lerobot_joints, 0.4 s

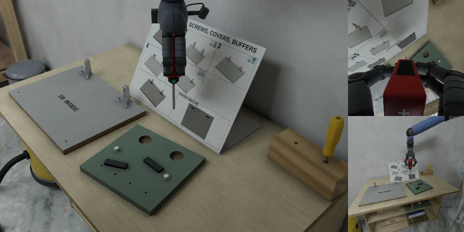R joints 109 46 -125 112 -66 5 -50, 702 -305 217, 0 1 -100, -92 -39 0, 36, tips 0 -31 158, 15 27 160, -15 28 160. Torso joints 881. Base. Camera -70 -589 662, 76 28 -59, 33 -94 -1
{"j1.pos": 108.8, "j2.pos": 46.2, "j3.pos": -124.7, "j4.pos": 111.7, "j5.pos": -65.9, "j6.pos": 4.5, "j7.pos": -50.3, "grip.pos": 24, "thumb_x.pos": 0.0, "thumb_y.pos": -30.9, "thumb_z.pos": 158.3, "index_x.pos": 15.2, "index_y.pos": 27.4, "index_z.pos": 160.0, "middle_x.pos": -15.2, "middle_y.pos": 27.5, "middle_z.pos": 159.9, "t1.pos": 880.7, "forward.pos": 0.0, "left.pos": 0.0, "turn_left.pos": 0.0}

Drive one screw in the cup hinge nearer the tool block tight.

{"j1.pos": 110.1, "j2.pos": 43.0, "j3.pos": -126.1, "j4.pos": 111.0, "j5.pos": -64.1, "j6.pos": 5.9, "j7.pos": -66.1, "grip.pos": 14, "thumb_x.pos": 0.0, "thumb_y.pos": -15.1, "thumb_z.pos": 151.1, "index_x.pos": 15.2, "index_y.pos": 13.7, "index_z.pos": 154.7, "middle_x.pos": -15.2, "middle_y.pos": 13.9, "middle_z.pos": 154.5, "t1.pos": 875.7, "forward.pos": 0.0, "left.pos": 0.1, "turn_left.pos": 0.0}
